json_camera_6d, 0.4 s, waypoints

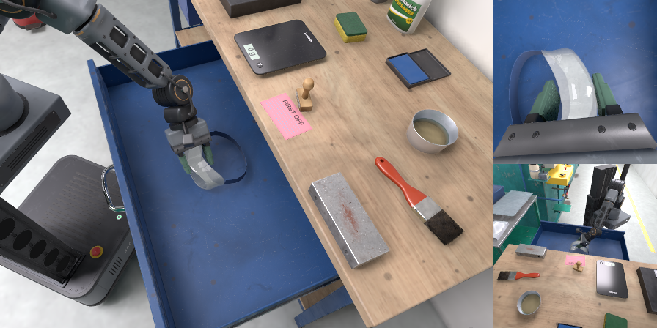R -123 -2 846, 25 88 40, -88 38 -27, 51. Camera 793, 5 -51 -86
{"arm": {"position": [-0.123, -0.002, 0.846], "rotation": [0.391, 0.283, -0.876, -0.885, 0.377, -0.274], "gripper": 0.051}}

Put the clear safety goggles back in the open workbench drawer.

{"arm": {"position": [-0.123, -0.001, 0.847], "rotation": [0.391, 0.282, -0.876, -0.885, 0.378, -0.273], "gripper": 0.070}}
